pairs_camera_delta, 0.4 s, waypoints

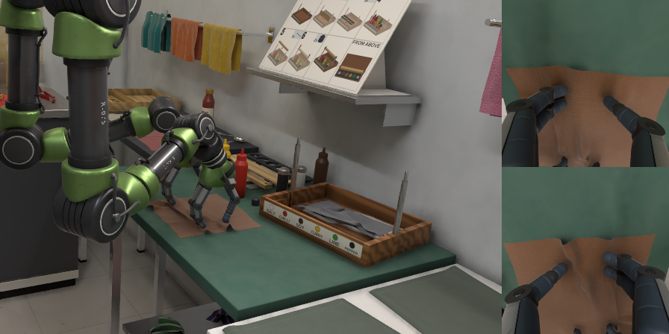R -90 126 1341, -10 95 28, -84 7 -54, 51, tips 0 -35 145, 12 34 146, -12 34 146. L -179 79 1469, -11 95 28, 84 -6 53, 52, tips 0 35 146, 12 -34 147, -12 -34 147. Base. Camera 532, 10 -95 -28

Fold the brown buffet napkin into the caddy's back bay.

R: position x=+0 y=+3 z=+1 rotation rx=+0.1 ry=+0.0 rz=-0.1 grip=+1 thumb thumb_x=+0 thumb_y=+0 thumb_z=+0 index index_x=+0 index_y=+0 index_z=+0 middle middle_x=+0 middle_y=+0 middle_z=+0 | L: position x=+0 y=+3 z=+1 grip=-1 thumb thumb_x=+0 thumb_y=+0 thumb_z=+0 index index_x=+0 index_y=+0 index_z=+0 middle middle_x=+0 middle_y=+0 middle_z=+0 | base forward=+0 left=+0 turn_left=+0.0
